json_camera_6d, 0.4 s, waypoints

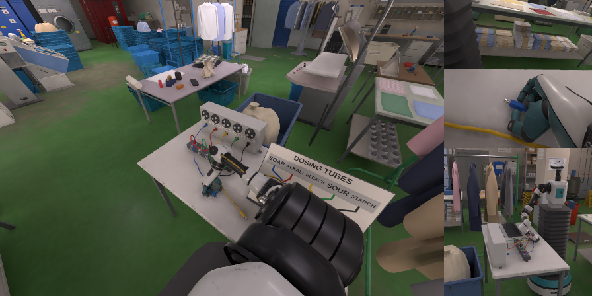R -42 239 757, 18 92 34, -89 30 -34, 8, tips 19 31 106, 18 63 108, 6 43 74, -10 40 66, -21 40 59. Base. Head -49 44. Camera 1515, 0 -72 -70
{"arm": {"position": [-0.042, 0.239, 0.757], "rotation": [0.416, 0.245, -0.876, -0.891, 0.302, -0.339], "gripper": 0.008, "thumb": [0.019, 0.031, 0.106], "index": [0.018, 0.063, 0.108], "middle": [0.006, 0.043, 0.074], "ring": [-0.010, 0.040, 0.066], "little": [-0.021, 0.040, 0.059]}, "base": [0.000, 0.000, 0.000], "head": [-0.849, 0.763]}

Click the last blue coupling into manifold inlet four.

{"arm": {"position": [-0.042, 0.242, 0.758], "rotation": [0.415, 0.243, -0.877, -0.891, 0.301, -0.339], "gripper": 0.001, "thumb": [0.017, 0.036, 0.106], "index": [0.018, 0.058, 0.108], "middle": [0.006, 0.044, 0.074], "ring": [-0.010, 0.040, 0.066], "little": [-0.021, 0.040, 0.059]}, "base": [0.000, 0.000, 0.000], "head": [-0.849, 0.763]}
